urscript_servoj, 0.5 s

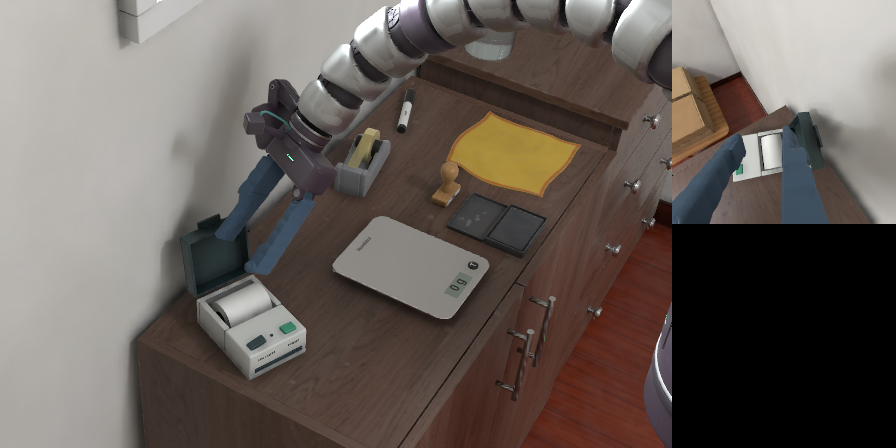R joints -31 24 22 14 38 13 72, 747 210 171, 34 49 -80, 90 -42 13, 65. Torso joints 372. Camera 39 1226 1257, 35 -67 -65, -86 -51 6
servoj([-0.5474, 0.4258, 0.3834, 0.2387, 0.6545, 0.2256, 1.2536])
rq_move(111)
set_torso([0.372])

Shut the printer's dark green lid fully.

servoj([-0.4513, 0.3866, 0.1468, 0.2733, -0.2607, 0.1370, 2.3230])
